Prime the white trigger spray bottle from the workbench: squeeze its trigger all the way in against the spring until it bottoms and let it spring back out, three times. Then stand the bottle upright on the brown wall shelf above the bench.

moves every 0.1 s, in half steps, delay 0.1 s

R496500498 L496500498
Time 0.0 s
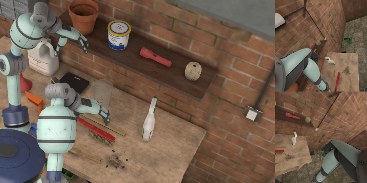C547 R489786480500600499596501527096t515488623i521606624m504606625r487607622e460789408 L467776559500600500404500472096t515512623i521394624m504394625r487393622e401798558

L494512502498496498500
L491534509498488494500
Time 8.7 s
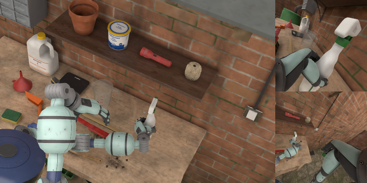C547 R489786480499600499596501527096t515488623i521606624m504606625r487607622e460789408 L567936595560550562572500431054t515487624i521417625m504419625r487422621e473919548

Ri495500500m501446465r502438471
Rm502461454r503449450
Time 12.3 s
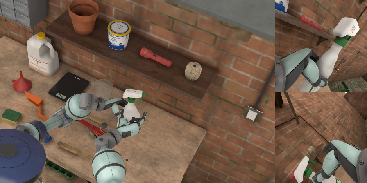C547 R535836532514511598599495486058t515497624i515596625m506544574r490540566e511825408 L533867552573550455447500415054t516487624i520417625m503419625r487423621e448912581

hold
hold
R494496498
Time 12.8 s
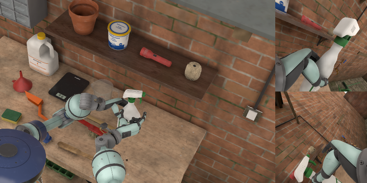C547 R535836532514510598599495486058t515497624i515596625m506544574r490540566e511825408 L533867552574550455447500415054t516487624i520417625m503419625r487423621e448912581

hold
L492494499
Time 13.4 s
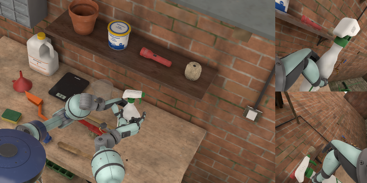C547 R535836533514510598599495486056t515498624i515595625m506544574r490540566e511824410 L533867552574550455447500415054t514487624i520417625m503419625r487423622e448912581

R502508560498502498500t500515501i500486501m500500498r500500498
R503510570498502498500t500501500i500498500m500500501r500500501
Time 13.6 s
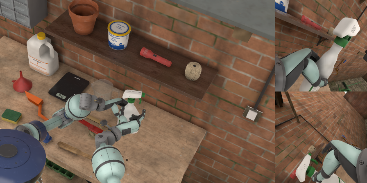C547 R535837539515511598599494485048t515504625i515589626m506544574r490540566e510825416 L533867552574550455447500415054t514487624i520417625m503419625r487423622e448912581

R505508566t500505500i500496500m500500499r500500499
R504504556t500495499i500505499m500500501r500500501e499522562
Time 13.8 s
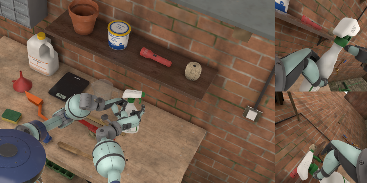C547 R536838546516512598599494485045t515506625i515587626m506544574r490540566e510826420 L533867553574550455447500415054t514487624i520417625m503419625r487423622e448912581

R503502540
R498502528
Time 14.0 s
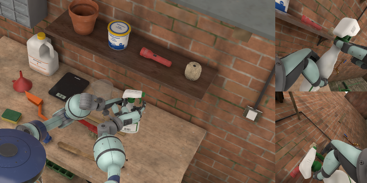C547 R537839551516512598599494485047t515505625i515589626m506544574r490540566e509827426 L533867553574550455447500415054t514487624i520417625m503419625r487423622e448912581

R497500514
R496498504
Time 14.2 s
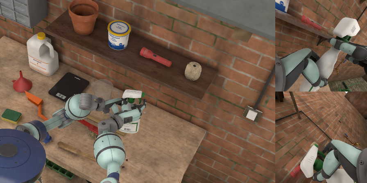C547 R537839554516512598599494485050t515503624i515591625m506544574r490540566e509827430 L533867552574550455447500415054t514487624i520417625m503419625r487423622e448912581

hold
hold
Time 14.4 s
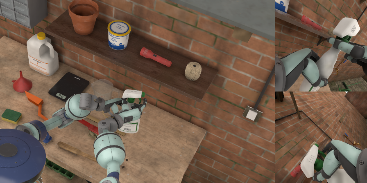C547 R537839555516511598599494485050t515503624i515591625m506544574r490540566e509828431 L533867552574550455447500415054t514487624i520417625m503419625r487423622e448912581

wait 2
R494496498t500505500i500496500 Lt505468493r501504499
Rt500508500i500493500
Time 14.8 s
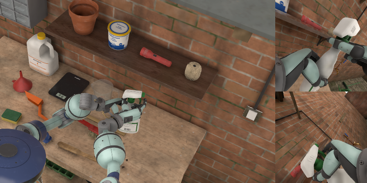C547 R537839554516511598599494485050t515503624i515591625m506544574r490540566e509828430 L533867552574550455447500415054t514487624i520417625m503419625r487423622e448912581

R492496499t500511500i500490500
R490498499t500511500i500490500
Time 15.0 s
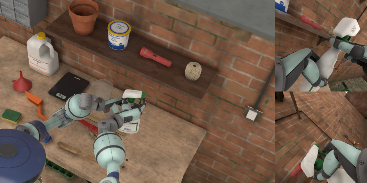C547 R537839555516511598599494485041t515508624i515585625m506544574r490540566e509828431 L533867552574550455447500415054t515487624i520417625m503419625r487423621e448912581

R488498499t500511500i500490500
R488498499t500504500i500494500
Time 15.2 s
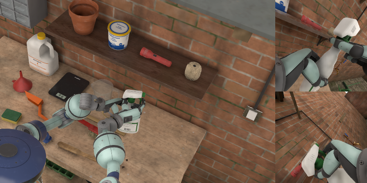C547 R537839555516511598599494485036t515512624i515582625m506544574r490540566e509828431 L533867552574550455447500415054t515487624i520417625m503419625r487423621e448912581

Rt501516498i502481497m500500497r500500497
R490498499t502528494i503470493
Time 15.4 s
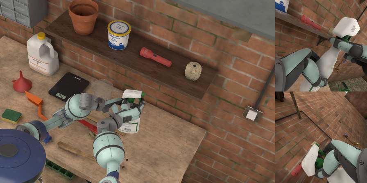C547 R536839555516511598599494485035t515513624i515582626m506544574r490540566e508828431 L533867552574550455447500415054t514487624i520417625m503419625r487423621e448912581

Rt502531493i503468492m500500497r500500497
R494496496t502533491i504470492m500500497r500500497
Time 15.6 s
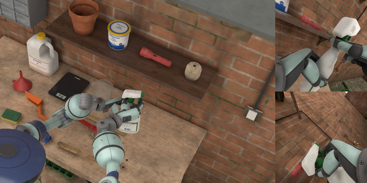C547 R536839555516512598599494485027t516517624i515574625m506544572r490540564e508828431 L533867552574550455447501415054t514487624i520417625m503419625r487423621e448912581

Rt501532491i504473492m500500497r500500497
Rm500500497r500500497
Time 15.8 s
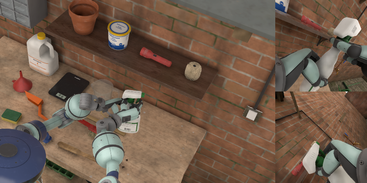C547 R535839555515512598599494485022t516520624i515571624m506544570r490540562e508828431 L533867552574550455447501415054t514487624i521417625m503419625r487423621e448912581

Rt501524494i503479495
R498496496t500508499i501493499m500500501r500500501
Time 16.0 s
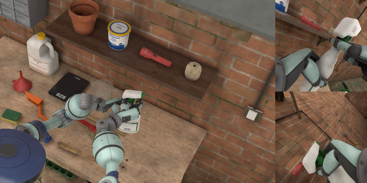C547 R535839555515511598599494485022t516521624i515571624m506544568r490540560e508828431 L533867552574550455447501415054t514487624i521417625m504419625r487423621e448912581

R500496496t500499500i501500500m500500502
R500496496
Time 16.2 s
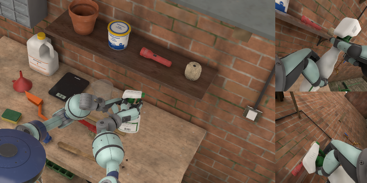C547 R536839555516511598599494485026t516518624i515574625m506544568r490540560e508828431 L533867552574550455447501415054t515487624i521417625m504419625r487423621e448912581

R500496496t501503499i501496499
R500496496t501505499i500494499
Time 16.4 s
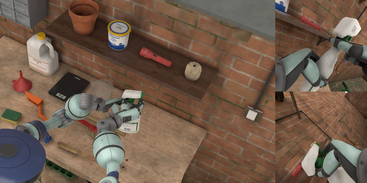C547 R536839555516511598599494485033t516513624i515579625m506544569r490540561e509828431 L533867552574550455447501415054t514487624i521417625m503419625r487423621e448912581

Rt501504500i500495500
R498498496t501500500i501500500m500500502r500500502
